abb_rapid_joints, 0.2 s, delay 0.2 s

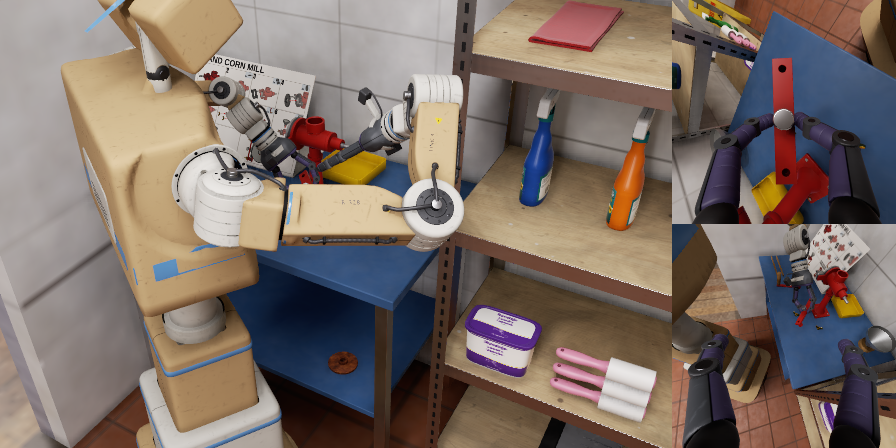R joints 78 26 -48 98 -84 21 148, 355 -28 416, -18 76 -63, 96 29 7, 126, tips 0 -74 146, 0 74 147. L joints 12 57 -24 118 -53 -21 86, 384 257 160, 45 -47 -76, -76 23 -60, 18, tips 0 18 145, 0 -17 146. Torso joints 621. Base. Camera -214 -1123 1104, 36 74 -57, 89 -45 -2
T_ROB_R: MoveAbsJ [78.3,26.0,-47.8,98.2,-83.6,21.2,148.0], vmax, fine, tool0;
T_ROB_R: g_MoveTo 126.1;
T_ROB_R: Set_thumb [0.0,-74.4,146.1];
T_ROB_R: Set_index [0.0,73.6,146.7];
T_ROB_L: MoveAbsJ [11.7,57.3,-24.4,117.8,-52.9,-20.7,86.2], vmax, fine, tool0;
T_ROB_L: g_MoveTo 18.1;
T_ROB_L: Set_thumb [0.0,17.9,145.4];
T_ROB_L: Set_index [0.0,-16.8,145.7];
Set_torso [621.4];
Set_base [0.0,0.0,0.0];

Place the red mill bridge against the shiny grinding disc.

T_ROB_R: MoveAbsJ [78.4,26.0,-47.9,97.8,-83.7,21.2,147.7], vmax, fine, tool0;
T_ROB_L: MoveAbsJ [-21.7,77.8,-10.8,124.9,-21.7,-8.2,52.0], vmax, fine, tool0;
T_ROB_L: g_MoveTo 3.2;
T_ROB_L: Set_thumb [0.0,2.9,139.3];
T_ROB_L: Set_index [0.0,4.7,136.6];
Set_base [0.0,-0.1,0.0];
